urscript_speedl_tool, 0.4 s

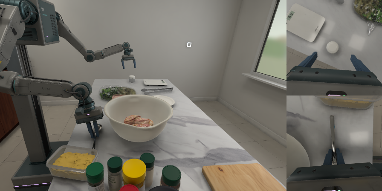R -201 442 587, 23 96 -14, -97 21 -15, 13. L -121 322 1518, 21 92 -33, -88 2 -48, 110. Camera 462, 2 38 93, 100 -5 0

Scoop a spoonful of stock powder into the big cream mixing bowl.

speedl(in_tool([0.000, 0.000, 0.000, 0.01, 0.00, 0.00]), a=5) # right
rq_move(255) # right
speedl(in_tool([0.000, 0.000, 0.000, 0.00, 0.00, 0.00]), a=5) # left
rq_move(0) # left
